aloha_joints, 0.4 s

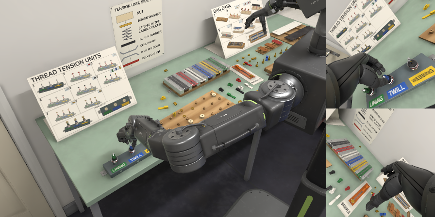R joints 34 91 -20 126 -103 71 -142, 442 -358 291, 0 0 -100, 100 0 0, 81, tips 13 -10 103, 18 89 104, 3 90 105, -11 90 102, -24 88 86. L joints 91 80 -117 100 65 -30 31, 502 422 81, 0 0 -100, -100 8 0, 16, tips 12 -25 105, 20 -54 106, 5 -53 105, -8 -33 54, -18 -32 49. Torso joints 779. Base. Camera -157 873 933, 54 -53 -65, -72 -69 -4
[1.592, 1.395, -2.049, 1.743, 1.140, -0.518, 0.537, 0.20, 0.012, -0.025, 0.105, 0.020, -0.054, 0.106, 0.005, -0.053, 0.105, -0.008, -0.033, 0.054, -0.018, -0.032, 0.049, 0.598, 1.583, -0.355, 2.198, -1.804, 1.239, -2.476, 1.00, 0.013, -0.010, 0.103, 0.018, 0.089, 0.104, 0.003, 0.090, 0.105, -0.011, 0.090, 0.102, -0.024, 0.088, 0.086, 0.779, 0.000, 0.000, 0.000]

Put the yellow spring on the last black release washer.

[1.591, 1.295, -1.978, 1.912, 0.946, -0.686, 0.825, 0.25, 0.012, -0.023, 0.105, 0.020, -0.056, 0.106, 0.005, -0.055, 0.105, -0.008, -0.033, 0.055, -0.018, -0.033, 0.050, 0.598, 1.579, -0.354, 2.196, -1.806, 1.242, -2.478, 1.00, 0.013, -0.010, 0.103, 0.018, 0.089, 0.104, 0.003, 0.090, 0.105, -0.011, 0.090, 0.102, -0.024, 0.088, 0.086, 0.779, 0.000, 0.000, 0.000]
